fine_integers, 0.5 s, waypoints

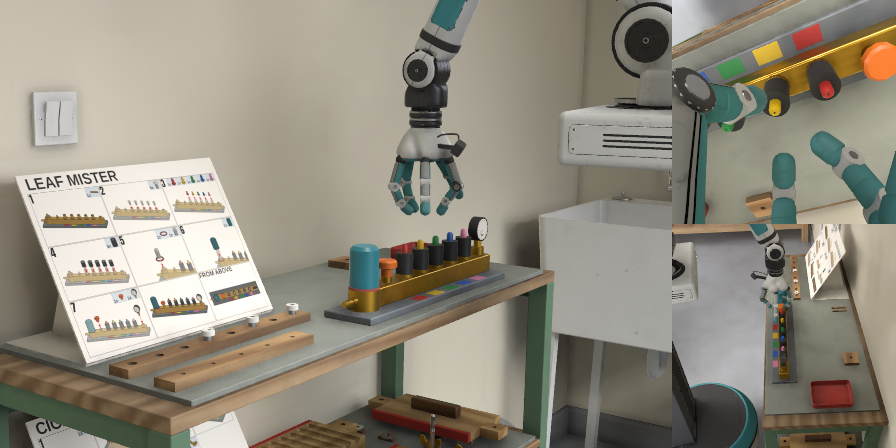R 465 -49 185, 0 -1 -100, 100 6 0, 43, tips 0 -32 145, 112 -37 130, 17 23 145, -17 23 145, -112 -37 130. Camera -163 1670 441, 42 -89 -16, -90 -43 1
46515,-4935,18476,21532,22816,-119,4300,0,-3227,14489,11156,-3652,13006,1656,2272,14523,-1659,2269,14523,-11156,-3650,13007

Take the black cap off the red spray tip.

47733,-1845,18082,24231,20025,86,4866,0,-3251,14658,11332,-3670,12950,1866,2664,14678,-1870,2661,14678,-11332,-3669,12951
